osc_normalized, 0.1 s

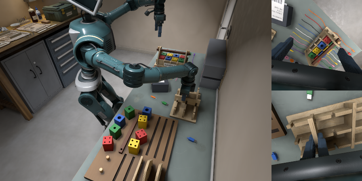R 545 -349 941, 4 9 -100, 45 89 9, 8. L 468 110 1163, 0 0 -100, 0 100 0, 110. Base. Camera 232 -1022 1599, 4 76 -65, 100 -8 -3

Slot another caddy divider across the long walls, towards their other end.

[0.001, 0.003, -0.038, 0.000, 0.000, 0.000, 1.00, 0.000, 0.000, 0.000, 0.000, 0.000, 0.000, -1.00, 0.000, 0.000, 0.000]
